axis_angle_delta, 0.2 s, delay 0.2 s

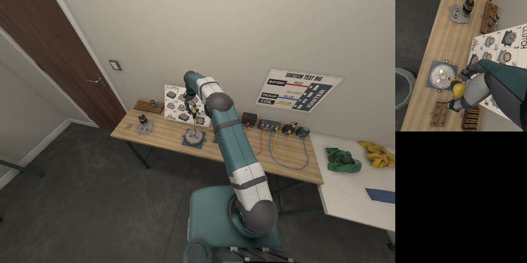R 643 207 277, -40 -46 -80, 52 60 -60, 66, tips 15 6 124, 24 87 126, 7 88 126. Base. Head 1 54. Camera 13 175 925, 59 1 -81, 2 -100 0

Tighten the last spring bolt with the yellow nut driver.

position: -0.3 0.1 0.0; rotation: 0.00 0.00 1.00 51.2; gripper: 6.6; thumb: -0.1 -0.1 0.0; index: 0.0 0.0 -0.1; middle: 0.0 0.0 0.0
base: 0.0 0.0 0.0
head: -0.1 -0.1
